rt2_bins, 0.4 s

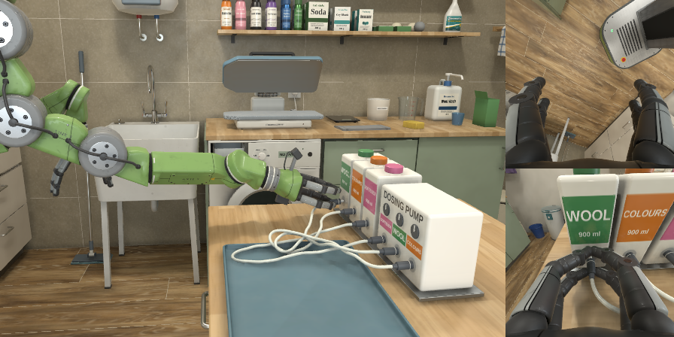R 522 -749 59, 47 -83 -29, -87 -49 0, 0, tips 19 -2 147, 18 7 148, -18 14 146, -18 -10 145. L 385 -57 35, 0 0 -100, -86 51 0, 126, tips 18 74 147, 18 -74 147, -18 -74 147, -18 74 147. Base. Camera -499 -976 400, 89 39 -26, 40 -92 1

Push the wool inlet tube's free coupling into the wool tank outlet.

0 134 119 130 122 124 128 255 128 128 128 128 127 127 128 127 127 128 129 127 128 128 128 128 128 128 0 128 128 128 128 128 128 128 128 128 128 128 128 128 128 128
